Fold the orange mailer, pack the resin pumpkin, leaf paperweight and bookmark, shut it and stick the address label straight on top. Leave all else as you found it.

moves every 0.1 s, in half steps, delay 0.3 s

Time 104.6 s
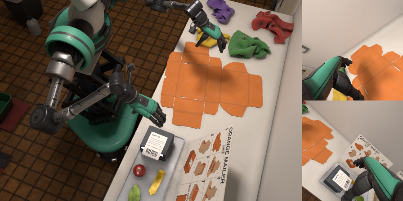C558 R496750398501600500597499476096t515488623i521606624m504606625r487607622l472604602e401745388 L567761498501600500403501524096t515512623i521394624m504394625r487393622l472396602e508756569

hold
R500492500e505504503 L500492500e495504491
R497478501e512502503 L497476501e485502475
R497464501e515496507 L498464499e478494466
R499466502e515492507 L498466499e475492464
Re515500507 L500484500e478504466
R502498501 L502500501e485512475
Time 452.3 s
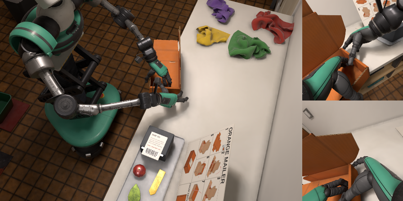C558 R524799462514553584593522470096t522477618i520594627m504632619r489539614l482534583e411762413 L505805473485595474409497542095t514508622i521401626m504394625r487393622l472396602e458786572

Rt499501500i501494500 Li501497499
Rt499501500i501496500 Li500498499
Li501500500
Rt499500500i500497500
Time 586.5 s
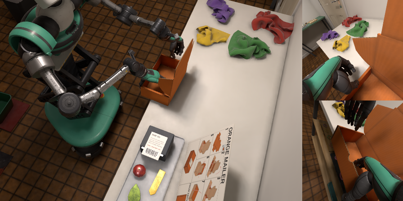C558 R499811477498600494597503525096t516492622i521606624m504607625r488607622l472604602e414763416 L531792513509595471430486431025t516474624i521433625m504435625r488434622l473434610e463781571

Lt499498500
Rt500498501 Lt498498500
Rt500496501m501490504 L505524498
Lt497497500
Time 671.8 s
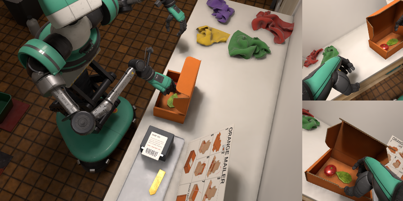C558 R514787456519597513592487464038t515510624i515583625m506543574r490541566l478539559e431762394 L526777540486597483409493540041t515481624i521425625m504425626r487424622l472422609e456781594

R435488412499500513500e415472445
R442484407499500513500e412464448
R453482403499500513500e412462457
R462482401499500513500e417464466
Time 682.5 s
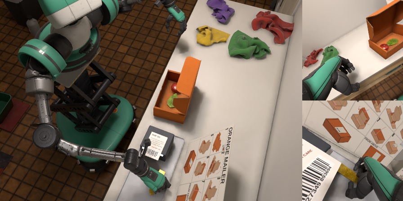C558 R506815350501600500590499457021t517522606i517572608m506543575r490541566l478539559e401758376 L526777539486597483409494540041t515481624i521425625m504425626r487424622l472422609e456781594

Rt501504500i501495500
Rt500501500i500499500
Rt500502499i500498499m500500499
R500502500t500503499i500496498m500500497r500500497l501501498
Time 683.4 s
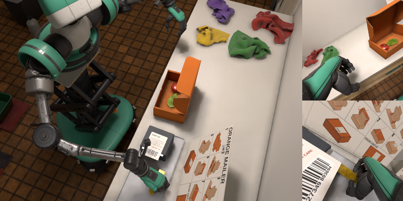C558 R506814350501600500590499457014t517525607i517566608m506544572r490541563l479540557e401758376 L526777540486597483409494540041t515481624i521425625m504425626r487424622l472422609e456781594

hold
Rm500500497r500501497l500501498
hold
Rm500500497r500501498l500500498
hold
Rm500501498r500501498l500501498
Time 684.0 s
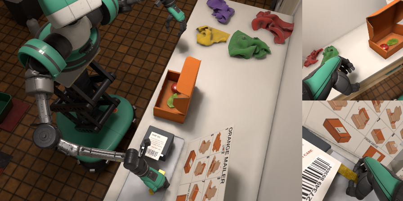C558 R506814350501600500590499457014t517525607i517566608m506544567r490541559l479541554e401758376 L526777540486597483409494540041t515481624i521425625m504425626r487424622l472422609e456781594

hold
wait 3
R500492500
R500480500
R502458501
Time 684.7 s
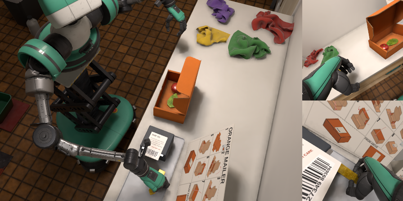C558 R506814350501600500590499457015t517525607i517566608m506545563r490542556l478542551e401758376 L526777540486597483409494540041t515481624i521425625m504425626r487424622l472422609e456781594

R504438502
R519426502
R539424507501498498500
R547422526499496497500
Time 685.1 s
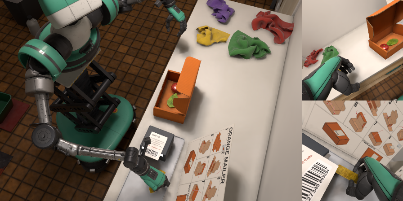C558 R506809351501600500590499457015t517526607i517566609m506545563r490542556l478542551e400757376 L526777539486597483409493540041t515481624i521425625m504425626r487424622l472422609e456781594

R540422547499496497500
R510432573499496497500
R482446591500496496500e473484487
R459460598498494495500
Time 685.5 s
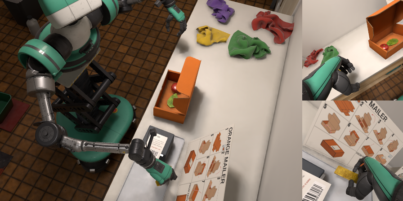C558 R513793354502600499591498458015t517526607i517566609m506545563r490542556l478542551e405753376 L526777539486597483409493540041t515481624i521425625m504425626r487424622l472422609e456781594

R451470601
R448480602501496498500
R449484604501496498500
R451490605501496498500
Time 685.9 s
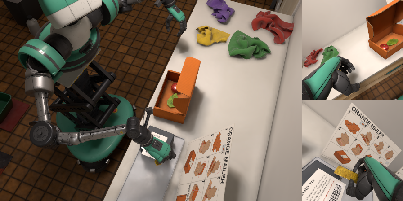C558 R509783372506600498592494461015t517526607i517566609m506545563r490542556l478542551e402750374 L526777539486597483409493540041t515481624i521425625m504425626r487424622l472422609e456781594

R454494609501496498500
R460498609500494500500
R466502612498494499500
R475504614499496497500e535512510
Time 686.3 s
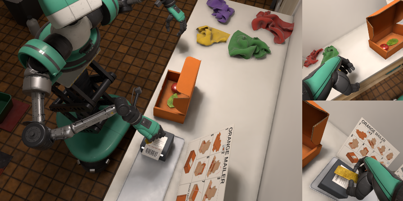C558 R500780393508600498593492463015t517526607i517566609m506545563r490542556l478542551e395750373 L526777539486597483409493540041t515481624i521425625m504425626r487424622l472422609e456781594

R484506616499496497500e552514516
R500506615499494497500
R513510614
R531512609499496497500
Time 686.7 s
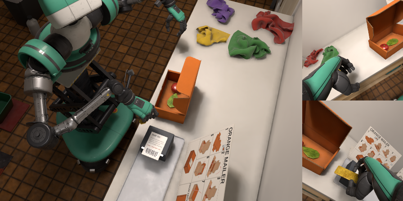C558 R493780416510599497594490466015t517526607i517566609m506545563r490542556l478542551e398752374 L526777539486597483409494540041t515481624i521425625m504425626r487424622l472422609e456781594

R545512603499496497500
R560514594499494497500e593512561
R572516582499494497500e584504561
R578522556500496500500
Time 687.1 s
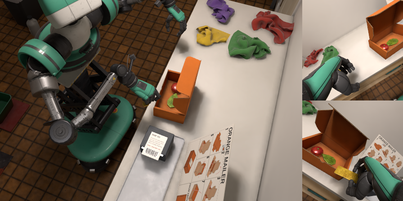C558 R497783439512599497594488470015t517526607i517566609m506545563r490542556l478542551e415758381 L526777539486597483409493540041t515481624i521425625m504425626r487424622l472422609e456781594

R578530527500498504500
R568544501503500508500
R556556484506500511500
R541564479506500511500
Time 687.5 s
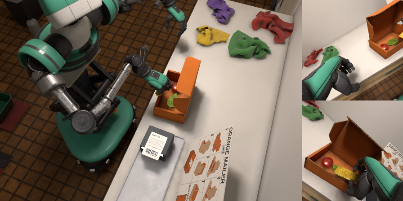C558 R512786454511599496595488472015t517526607i517566609m506545563r490542556l478542551e432759393 L526777540486597483409493540041t515481624i521425625m504425626r487424622l472422609e456781594

R526566481504500511500
R518564486503500508500
R512558488503500508500e497512505
R508548493e498508504
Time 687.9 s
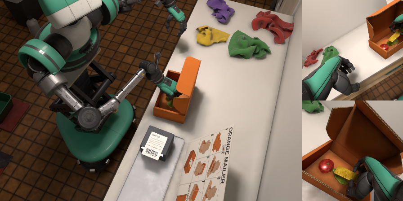C558 R523798452503600499596497472015t517526607i517566609m506545563r490542556l478542551e436762399 L526777539486597483409494540041t515481624i521425625m504425626r487424622l472422609e456781594

R504540497503500504500
R501524498
R501508498
hold
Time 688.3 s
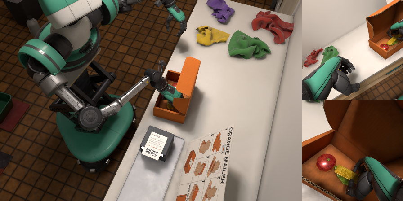C558 R525809450498600500596502472015t517526607i517566609m506545563r490542556l478542551e436764401 L526777539486597483409494540041t515481624i521425625m504425626r487424622l472422609e456781594

hold
hold
hold
hold
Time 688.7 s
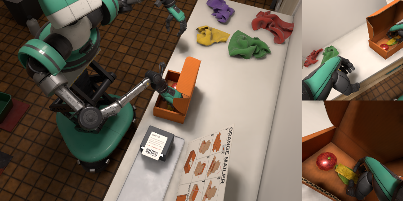C558 R525811450497600501596503472015t517526607i517566609m506545563r490542556l478542551e436766401 L526777539486597483409494540041t515481624i521425625m504425626r487424622l472422609e456781594

Rt499503499i501493497m500501499r499501500
hold
hold
hold
hold
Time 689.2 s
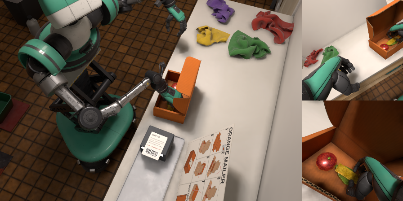C558 R525811450497600501596503472015t517526607i517566609m506545563r490543556l478542551e436766401 L526777539486597483409494540041t515481624i521425625m504425626r487424622l472422609e456781594

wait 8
Rt500502499i501496498 L519486482495512497500
Rt500501500i500499500 L541474464489524495500
Rt500499500i500501500 L552468454485528493500
Rt500498500i500502500 L552470454484528492500
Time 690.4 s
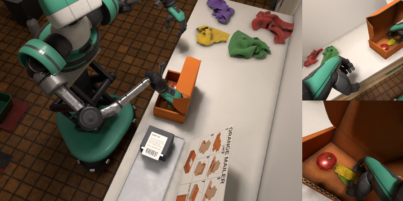C558 R525811450497600501596503472015t517525607i517566608m506546563r489543556l478542551e436766401 L526777539486597483409494540041t515481624i521425625m504425626r487424622l472422609e456781594

Rt500497500i500503500 L552470456484530492500
R497494501t499493500i499508499m500499505r500500503l500499501 L552468456484530492500
R495468502499500497500t499495499m500498507r500499504l501498505 L552468456484528492500
R492440503497500492500m500498507r500498507l500498504 L552468454484528492500
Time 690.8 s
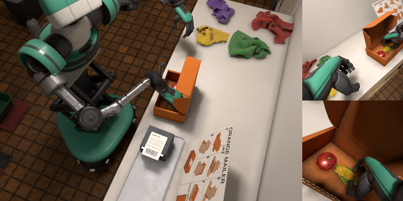C558 R525811450497600501596503472017t517525608i517567608m506546563r489543556l478542551e436766401 L535771531486596477417501556041t515481624i521425625m504425626r487424622l472422609e466776594

R483416508497500488500t500500499m500500506r500499504l500500504 L551470453484530492500
R471408515496500485500m500500505r500501503l501499504 L549470457484528492500
R451412524494500484500r500500502l501499504e494474480 L531480470489516495500
R434426529494500484500e489480477 L512490488495506496500
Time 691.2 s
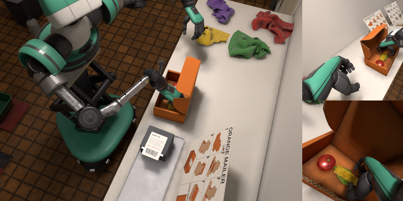C558 R524805450500600500596500472025t516519607i516574608m506543569r490542561l478540555e436764400 L546765522484594470431511572041t515481624i521425625m504425626r487424622l472422609e478769591

R416438518500494487500e473488468
R410442504504488491500r500499501e457494456 L497500501
R418434491510484493500e450486450
R432422484511482494500r500499501e449478452
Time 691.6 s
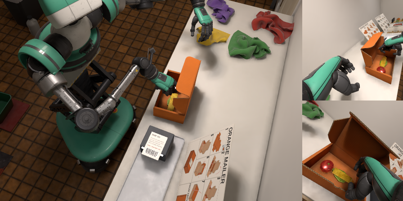C558 R516788454512599497595488473025t516519606i516574607m506543574r490541564l479539559e434760396 L552761515483593466442518579041t515481624i521425625m504425626r487424622l472422609e486766585

R458410481511480494500
R486402478511480494500r500500501
R516402474511480494500
R539408469511482494500
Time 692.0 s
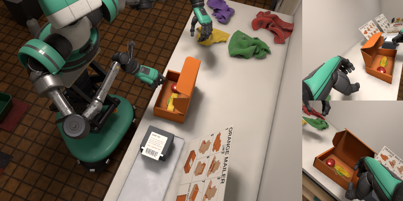C558 R499774454519598504597482481025t516519606i516574607m506543574r490540565l478539559e425757386 L552761515484593466442519579041t515481624i521425625m504425626r487424622l472422609e485766585

R560424462511482494500
R574444455510482493500
R580478447510484493500
R575504444508486493500e496506500
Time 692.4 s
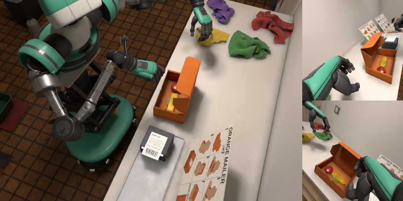C558 R501755449522597514597479493025t516519606i516574607m506543574r490540566l478539559e421751382 L552761515484593466442519579041t515481624i521425625m504425626r487424622l472422609e485766585

R547514460
R517508482
hold
hold
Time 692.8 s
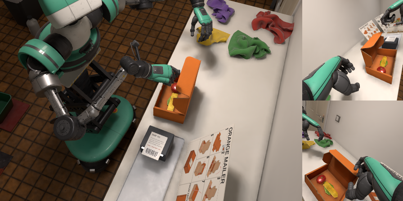C558 R516748439523595522597475503025t516519606i516574607m506543574r490540566l479539559e422750382 L552761515484593466442519579041t515481624i521425625m504425626r487424622l472422609e485766585

hold
hold
hold
R499502502
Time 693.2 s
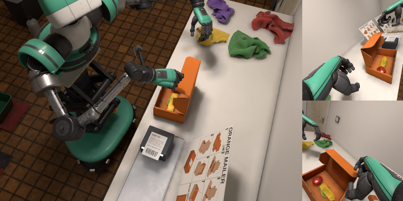C558 R519749437524594523596474504025t516519606i516574607m506543574r490540566l478539559e422751382 L552761515484593466442519579041t515481624i521425625m504425626r487424622l472422609e485766585

hold
hold
hold
Rt500500501i500501502m500500501
Rt501496508i500507510m499501511r500499505l501500501
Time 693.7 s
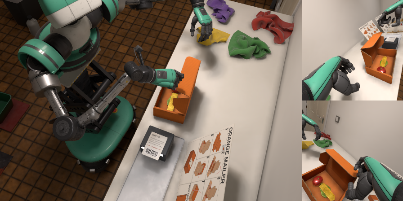C558 R519750437524594523596474504025t516519606i516574607m506543574r490540566l478539559e421751382 L552761515484593466442519579041t515481624i521425625m504425626r487424622l472422609e485766585

Rt503486516i501519517m498512533r500501525l501498514
Rt499475515i503524513m498541546r497527550l499510538
Rt499475508i504518506m499554538r497560548l494542546
Rt500484501i504508501m500544516r497558527l492562528
Rt499494499i502505499m500526502r501534506l495550505
Rt498497499i501503499m500512499r501515498l499525494
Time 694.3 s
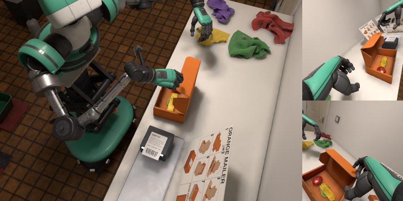C558 R519750437524594523596474504056t518505622i517594624m504556609r489542595l480537577e421751382 L552761515484593466442519579041t515481624i521425625m504425626r487424622l472422609e485766585

Rr501509498l500510495
hold
Rr500503500 B501494504
B504482513
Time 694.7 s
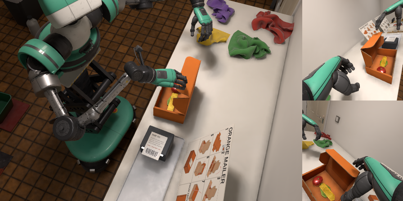C558 R519750437524594523596474504096t516489623i521605624m504604625r487601623l473598606e421751382 L552761515484593466442519579041t515481624i521425625m504425626r487424622l472422609e485766585

B507467525
R497500488 B510454534
B513445539
B514441542
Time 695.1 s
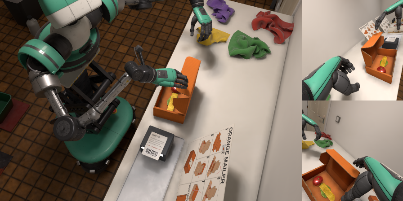C558 R519749438524594523596474505096t515488623i521606624m504606625r488607622l472604602e422751380 L552761516484592465441519578041t515481624i521425625m504425626r487424622l472422609e483766584

B514443542
B512449539
B510458531
B506471521
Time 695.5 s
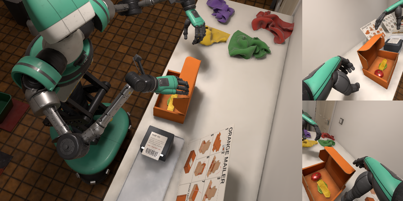C558 R519749428522594526595474515096t515488623i521606624m504606625r488607622l472604602e430751362 L543761509488593464433519572041t515481624i521425625m504425626r487424622l472422609e469766571

hold
hold
hold
hold
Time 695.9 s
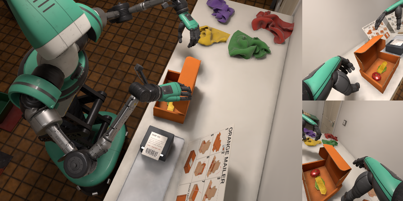C558 R521750421519594528594474524096t515488623i521606624m504606625r488607622l472604602e438751348 L538761505491593464427519565041t515481624i521425625m504425626r487424622l472422609e458766560

hold
R499500493502500501500
hold
hold
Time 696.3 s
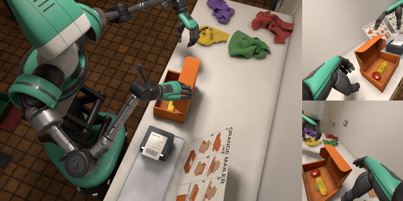C558 R521749423519594527593474524096t515488623i521606624m504606625r488607622l472604602e438751347 L538761506492593463426519565041t515481624i521425625m504425626r487424622l472422609e457766559

hold
hold
hold
hold
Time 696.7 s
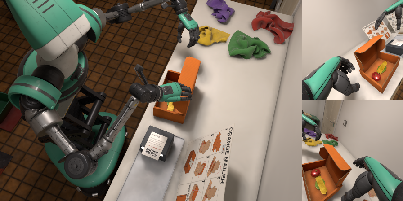C558 R521749422519594528594474524096t515488623i521606624m504606625r488607622l472604602e438751347 L538761505491593463426519565041t515481624i521425625m504425626r487424622l472422609e457766559

hold
hold
R508474484505494498500t500509502i500492501m500496500r500496500l500497502 L520494494497510496500t500504500i500497500m500496500r500496500l500497500
R514452469508488497500t500515502i500486501m500491500r500490500l500493504 L539484487493522492500t500505500i500495500m500494500r500495500l500495500
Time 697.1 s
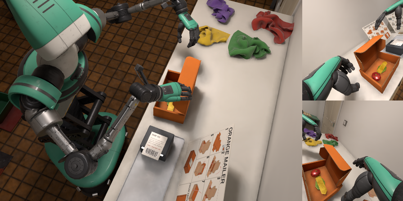C558 R521749422519594528594474524096t515488623i521606624m504606625r488607622l472604602e438751347 L538761505492593463426519565041t515481624i521425625m504425626r487424622l472422609e457766559

R524454463511482494500t500516501i500486501m500488500r500489500l500491505 L551464484489526490500t500505500
R529478471513480495500t500511500i500488500m500488500r500489500l501491504 L552446487489526490500m500498500
R530502479513482495500t500510500i500488500m500488500r500489500l501490503 L554440479488526492500
R531522486513482495500t500505500i500496500m500488500r500489500l500491502 L552452465488524492500
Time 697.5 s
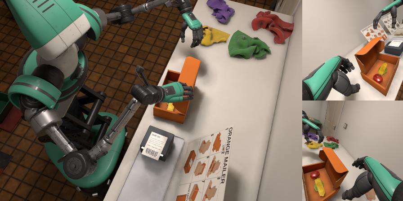C558 R523743418518593532592472528083t515499625i521594625m504599625r488600622l472600605e438750347 L542759504491592461434523571049t515485624i521421625m504421626r487420622l472418609e462765556

R530546488511484496500t500506500i500495500m500495500r500490500l500492501 L544486448490522493500
R526560488509486495500m500495500r500496500l500495500 L536516442492516494500
R515542492t500502500i500498500m500500499r500497500l500497500 L521522459495510497500
R506516496t501506500i500496500m500498500 L508508484
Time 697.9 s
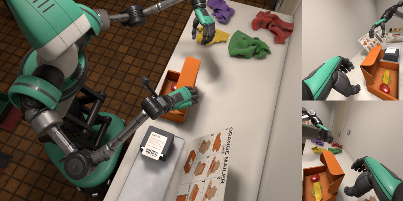C558 R529745414516589543586466538059t515510625i521583625m504584625r488586622l472587609e438752348 L553748498488589456449533579052t515487624i521420625m504420626r487419622l472417609e476758545

Rt500499500i500499500
Rt500504500i500497500m500498501
Rt500499500i500501500 L499500502
R500500500t500499500m500499500
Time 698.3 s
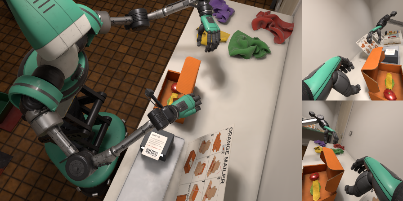C558 R533752413516587546584463541051t515515625i521579625m504582625r488582622l472583609e437757349 L557751491486588454455536582052t515487624i521420625m504420626r487419622l472417609e481756537

Ri500502500
hold
hold
hold
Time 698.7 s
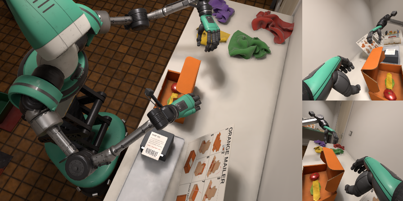C558 R532752413516587546584463540051t515514625i521579625m504581626r488582622l472583609e437757349 L557751491486588454455536582052t515487624i521420625m504420626r487419622l472417609e481756537

hold
R512516512 L503516484
R521530525 L504532467
R524540533 L503540460
R520536533 L498536462
R509532533500500500500 L487532465
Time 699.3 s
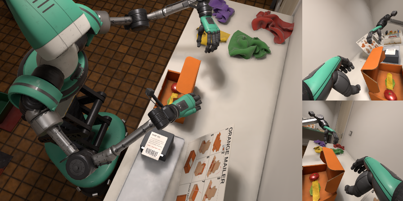C558 R534754415516587546584463540052t515513625i521580625m504580625r488582622l472583609e437758350 L557753489486588454455536582052t515487624i521420625m504420626r487419622l472417609e481757537

R502528534 L479528468
R497522534 L478520472
R497516534 L479514475
R498508532 L481508475
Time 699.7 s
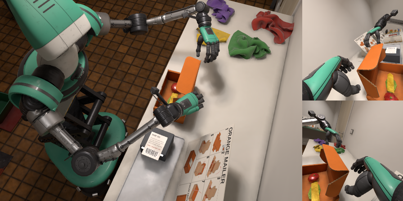C558 R537761421515587546584464541052t515513625i521580625m504580625r488582622l472583609e440760354 L556761481486588454454536582052t515487624i521420625m504420626r487419622l472417609e480762535

R495504531499500497500 L479506479499500497500
R480506524496500485500e485508489 L471508491494500484500
R466510517491500472500 L461512504491500472500
R457516513490500464500 L457514511487500465500
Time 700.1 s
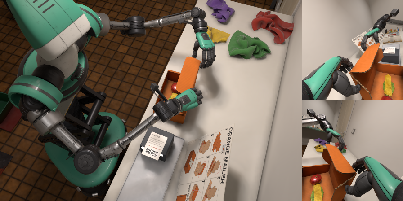C558 R537764428516587546584464541052t515513625i521580625m504580625r488582622l472583609e441762356 L552764476486588454454536581052t515487624i521420625m504420626r487419622l472417609e477767536

R456520515488500464500 L457516513488500464500
R461526513488500464500 L461524513488500464500t501499500
R464528512488500464500 L464528510488502464500
R468534512490498464500 L467532509488502464500
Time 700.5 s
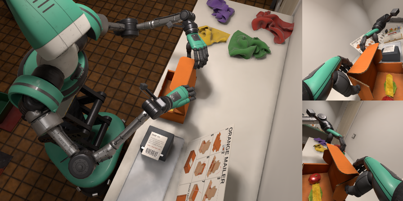C558 R531766432533585541575450543053t515513625i521581625m504580625r488582622l472583609e436766353 L545766477504585448463549579052t515487624i521420625m504420626r487419622l472417609e468775541

R471536511488498464500i501498500 L470534508488502464500
R474538508488500464500i501497500 L475536506488500464500
R477538507488500464500 L478538505488500464500
R480542506488500464500t500501500 L480538506489502466500
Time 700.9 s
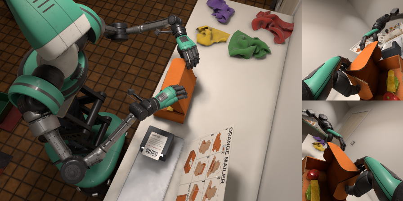C558 R525772434554577535561436548053t515513625i520582625m504580625r488582622l472583609e426773350 L539771479526577442478563574052t515487624i521419625m504420626r487419622l472417609e454785544

R484540506489500466500i500496500 L482536505491502467500
R492528503492500479500 L490524502492500479500t500499500
R498514499
hold
